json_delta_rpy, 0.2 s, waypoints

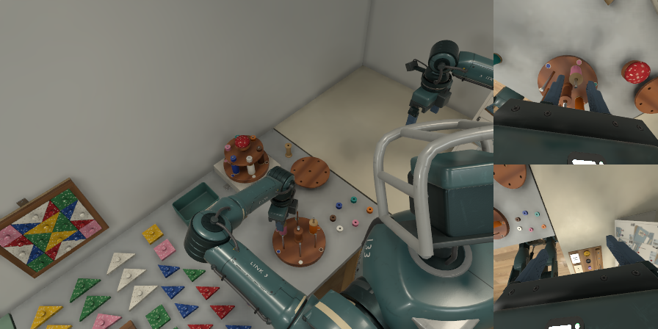R 302 -419 304, 0 0 -100, 0 -100 0, 110. L 429 18 96, 1 1 -100, 50 -87 0, 43. Base. Camera -31 387 1089, 55 -33 -77, -63 -77 -12

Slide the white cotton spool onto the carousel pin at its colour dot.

{"right": {"position": {"x": -0.1, "y": 0.0, "z": 0.1}}, "left": {"position": {"x": 8.8, "y": 20.2, "z": 35.0}, "rotation": {"roll": -0.5, "pitch": 0.1, "yaw": -0.2}}, "base": {"forward": -0.5, "left": 0.2, "turn_left": 0.0}}
